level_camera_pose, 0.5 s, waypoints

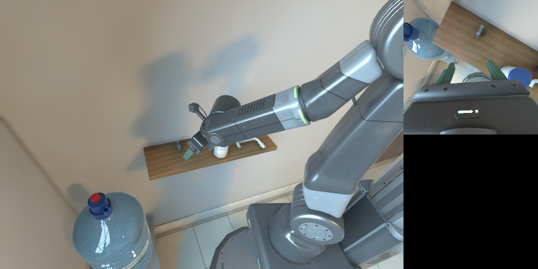R 4 518 490, -34 91 24, 59 1 81, 78. Base. Camera 1465, 4 67 74, 100 -6 0
R501630372466591524559501581078 B500500500

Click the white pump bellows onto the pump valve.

R532625387472591531574500568078
